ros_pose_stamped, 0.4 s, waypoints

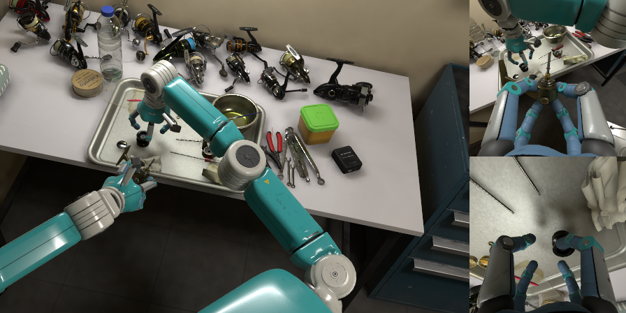R 719 -190 42, 17 2 -99, 59 80 11, 53, tips 0 -33 123, 26 0 118, 0 33 123, -33 0 123. L 488 -29 175, 44 -72 -54, -57 -68 46, 28, tips 0 23 123, 26 0 123, 0 -19 121, -16 0 121. Camera -105 295 1097, 45 -46 -77, -58 -80 13
right_pose: {position: {x: 0.7186, y: -0.1897, z: 0.0423}, orientation: {x: 0.314, y: 0.946, z: 0.035, w: 0.078}}
right_gripper: {position: 0.0529}
right_thumb: {thumb_x: 0.0000, thumb_y: -0.0334, thumb_z: 0.1234}
right_index: {index_x: 0.0263, index_y: 0.0000, index_z: 0.1180}
right_middle: {middle_x: 0.0000, middle_y: 0.0328, middle_z: 0.1231}
right_ring: {ring_x: -0.0329, ring_y: 0.0000, ring_z: 0.1232}
left_pose: {position: {x: 0.4884, y: -0.0290, z: 0.1745}, orientation: {x: 0.855, y: -0.198, z: 0.335, w: 0.344}}
left_gripper: {position: 0.0282}
left_thumb: {thumb_x: 0.0000, thumb_y: 0.0227, thumb_z: 0.1228}
left_index: {index_x: 0.0257, index_y: 0.0000, index_z: 0.1227}
left_middle: {middle_x: 0.0000, middle_y: -0.0189, middle_z: 0.1215}
left_ring: {ring_x: -0.0165, ring_y: 0.0000, ring_z: 0.1209}

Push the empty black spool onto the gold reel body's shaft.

right_pose: {position: {x: 0.7237, y: -0.1936, z: 0.0273}, orientation: {x: 0.316, y: 0.945, z: 0.030, w: 0.080}}
right_gripper: {position: 0.0531}
right_thumb: {thumb_x: 0.0000, thumb_y: -0.0330, thumb_z: 0.1228}
right_index: {index_x: 0.0393, index_y: 0.0000, index_z: 0.1261}
right_middle: {middle_x: 0.0000, middle_y: 0.0324, middle_z: 0.1224}
right_ring: {ring_x: -0.0325, ring_y: 0.0000, ring_z: 0.1225}
left_pose: {position: {x: 0.4911, y: -0.0293, z: 0.1730}, orientation: {x: 0.855, y: -0.197, z: 0.333, w: 0.344}}
left_gripper: {position: 0.0128}
left_thumb: {thumb_x: 0.0010, thumb_y: 0.0027, thumb_z: 0.1128}
left_index: {index_x: -0.0019, index_y: 0.0010, index_z: 0.1080}
left_middle: {middle_x: 0.0060, middle_y: -0.0028, middle_z: 0.1134}
left_ring: {ring_x: -0.0075, ring_y: 0.0010, ring_z: 0.1170}
